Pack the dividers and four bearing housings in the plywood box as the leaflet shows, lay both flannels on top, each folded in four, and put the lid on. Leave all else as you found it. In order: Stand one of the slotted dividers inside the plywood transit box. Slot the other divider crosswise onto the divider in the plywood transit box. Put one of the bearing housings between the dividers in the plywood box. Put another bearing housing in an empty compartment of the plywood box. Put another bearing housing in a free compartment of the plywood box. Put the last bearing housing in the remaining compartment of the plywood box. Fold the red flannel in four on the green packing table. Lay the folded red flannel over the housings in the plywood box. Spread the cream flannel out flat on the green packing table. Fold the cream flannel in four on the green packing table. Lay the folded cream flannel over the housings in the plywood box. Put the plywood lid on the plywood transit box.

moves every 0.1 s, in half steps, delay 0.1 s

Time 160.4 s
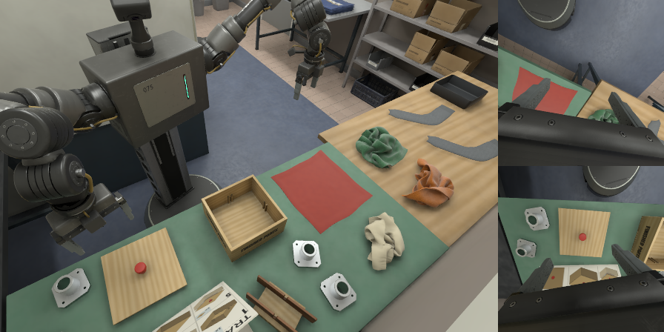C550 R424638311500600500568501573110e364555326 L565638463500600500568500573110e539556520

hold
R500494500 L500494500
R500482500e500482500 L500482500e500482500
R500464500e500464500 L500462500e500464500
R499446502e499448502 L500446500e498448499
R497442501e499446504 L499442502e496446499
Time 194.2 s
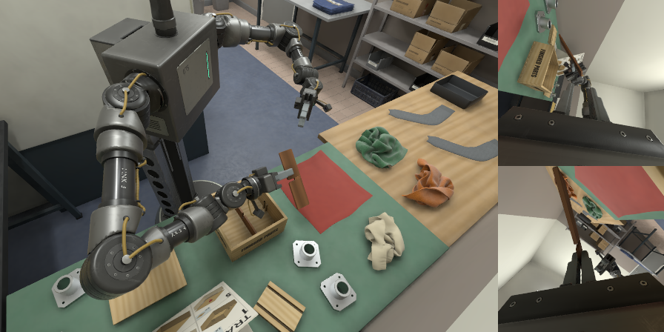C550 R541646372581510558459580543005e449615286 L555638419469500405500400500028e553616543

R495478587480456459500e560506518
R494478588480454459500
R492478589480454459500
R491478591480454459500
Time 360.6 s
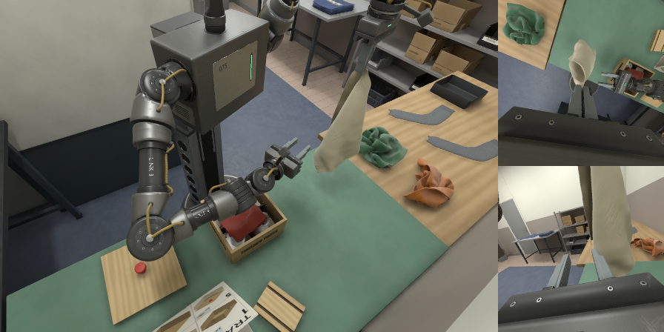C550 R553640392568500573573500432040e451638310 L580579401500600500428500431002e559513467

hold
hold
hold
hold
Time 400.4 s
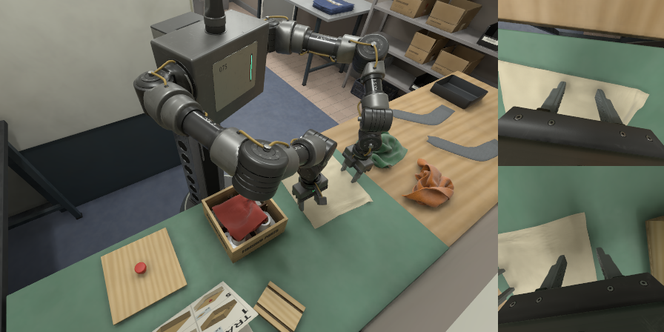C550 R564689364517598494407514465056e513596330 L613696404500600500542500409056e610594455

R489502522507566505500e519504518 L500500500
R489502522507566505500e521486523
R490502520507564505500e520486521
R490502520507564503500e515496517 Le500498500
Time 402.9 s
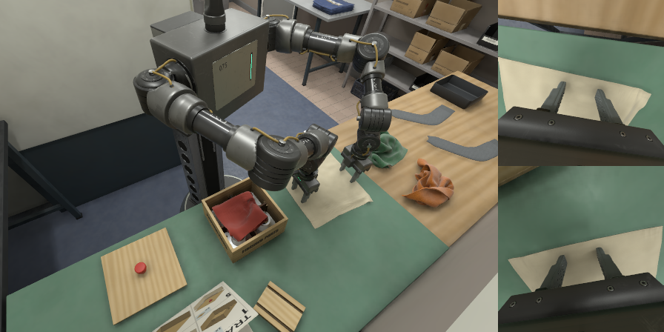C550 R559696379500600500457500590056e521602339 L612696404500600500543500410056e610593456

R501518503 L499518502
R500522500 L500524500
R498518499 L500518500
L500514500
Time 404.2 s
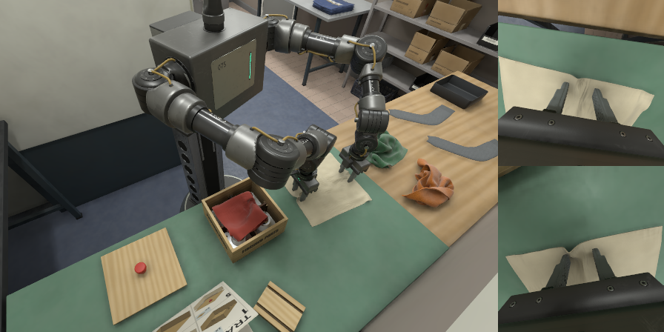C550 R559698380500600500457500590037e522604340 L611698405500600500543500410037e610595455

R502518494500500500490 L503520499500500500490
R502518494500500500490 L503520499502500501490
R501518496500500500490 L502520501502500501490
R501518496500500500490 L503520499499500502490
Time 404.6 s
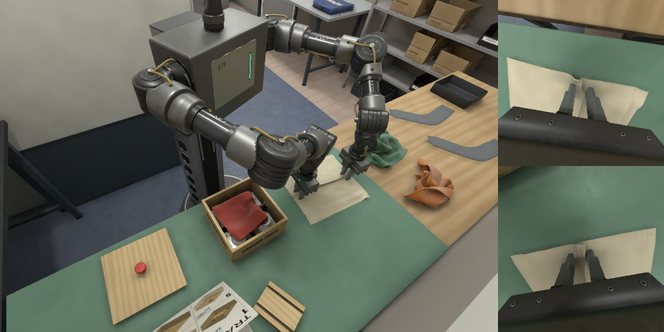C550 R559698380500600500457501590024e522604340 L611698404501600500544500410020e610595455

R501518496500500500491 L502520501499500502491
R502518494500500500493 L504520501499500502495
R500518494501500503495 L504520501501500503495
hold
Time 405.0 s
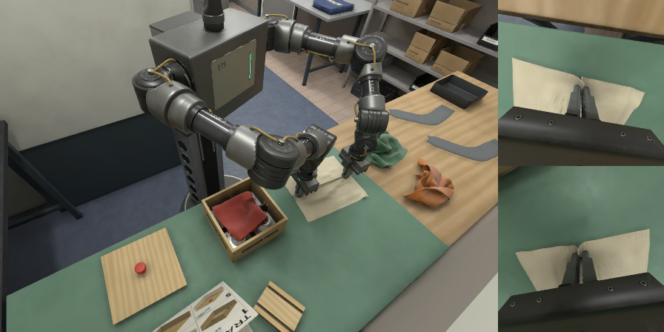C550 R559698380501600499457501590004e522604340 L611698404501600500544500410004e610595455

R500518496
R500518496500500500500
L504520501500500500490
hold
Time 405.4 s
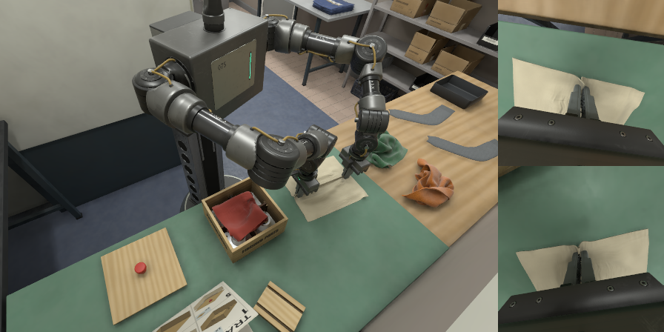C550 R559698380500600500457500590004e522604340 L611698404500600500544500410004e610595455

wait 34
R500520496
hold
hold
R500518496 L504518501
R500516496
L504516501
hold
hold
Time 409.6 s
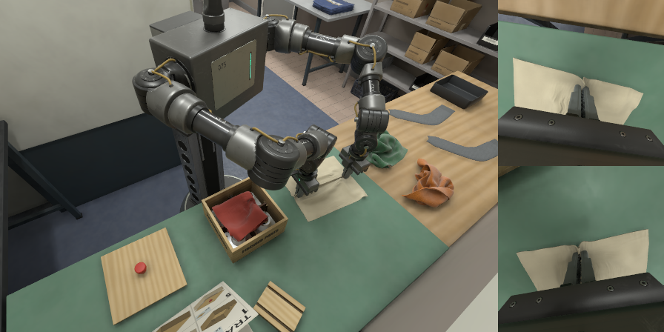C550 R559698379501600500457500590004e521604340 L611698404501600500544499410003e610595456

R501498492 L505498498
R503476488 L507476494
R507440483e497434492 L510440487
R508406480e496400494 L510408480
R509388473 L512388475
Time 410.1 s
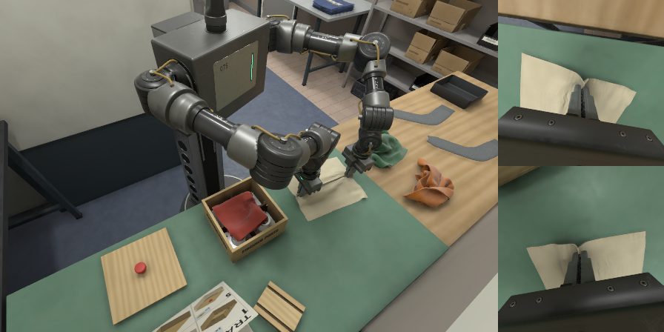C550 R561689377500600500456500590004e521594339 L613689402500600500544500410003e610589456

R512390464e481398493 L516388466
R522398451499500502500e479402498 L524396451
R529406438 L531404439
R529418438 L531418439
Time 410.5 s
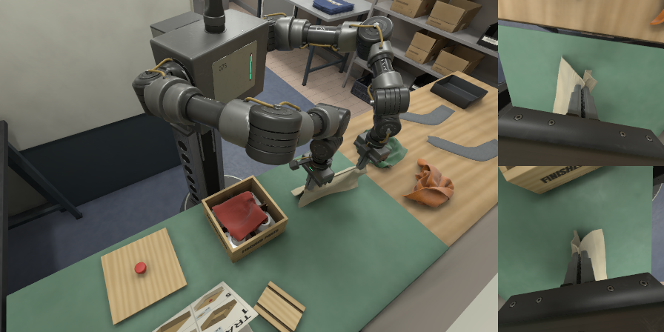C550 R563671370500600500456500590004e518579338 L616671395500600500544500410003e607580453

R524436445 L526434446
R519454458 L519454458
R514470471 L516470472
R508486486 L510488485
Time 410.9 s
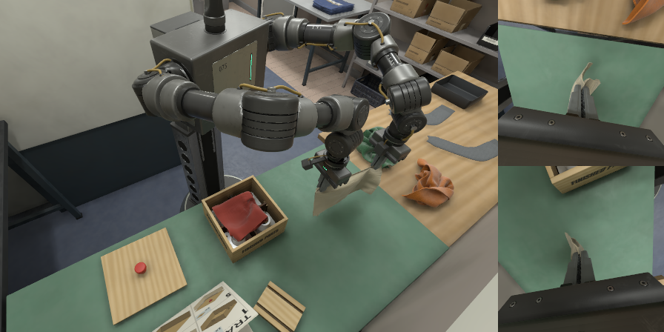C550 R568659360500600500456500590004e515570338 L621659385500600500544500410003e598574441

R502494494
L502500501
R498500499
hold
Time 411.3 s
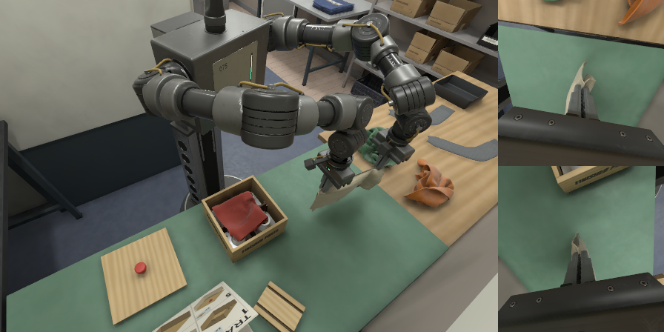C550 R569658359500600500456500590004e515569338 L621658384500600500544500410003e597574440

hold
hold
hold
hold
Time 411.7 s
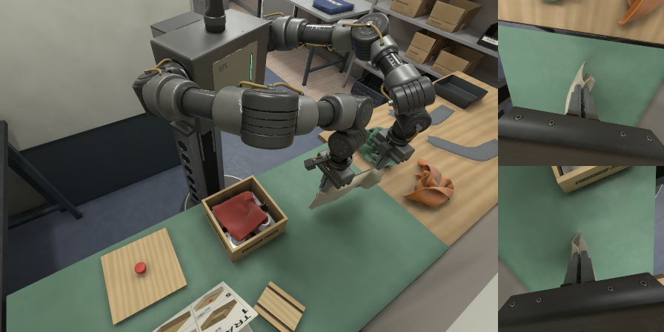C550 R569658359500600500456500590004e515569338 L621658384500600500544500410003e597574440

hold
hold
hold
hold
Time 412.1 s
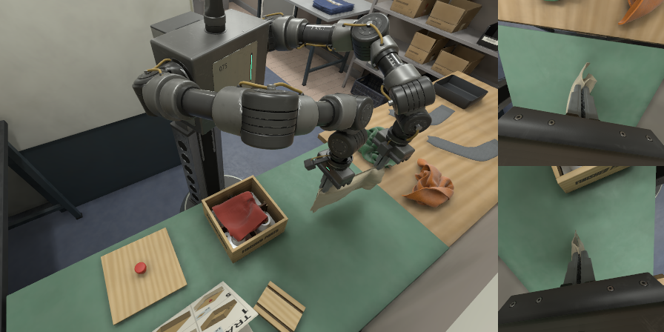C550 R569658359500600500456500590004e515569338 L621658384500600500544500410003e597574440

hold
hold
hold
hold
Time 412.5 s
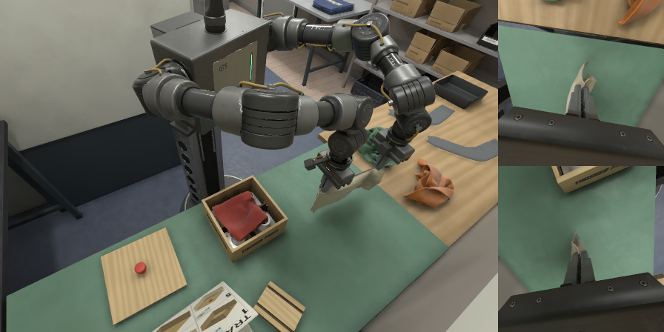C550 R569658359500600500456500590004e515569338 L621658384500600500544500410003e597574440

hold
hold
hold
hold
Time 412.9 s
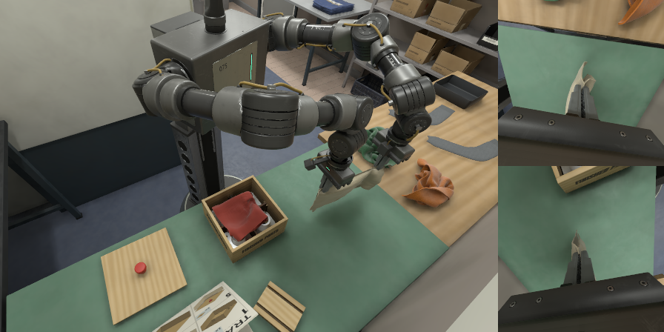C550 R569658359500600500456500590004e515569338 L621658384500600500544500410003e597574440

hold
hold
hold
hold
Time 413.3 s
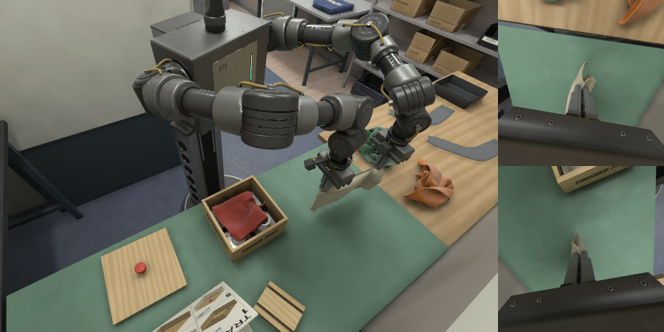C550 R569658359500600500456500590004e515569338 L621658384500600500544500410003e597574440

hold
R485502516500512500500 L495502496500512500500
R469504533500524500500e494490498 L489504489500524500500
R456506551500536500500e492484499 L481504482500536500500
R451508558500540500500e496488500 L476506479501540498500
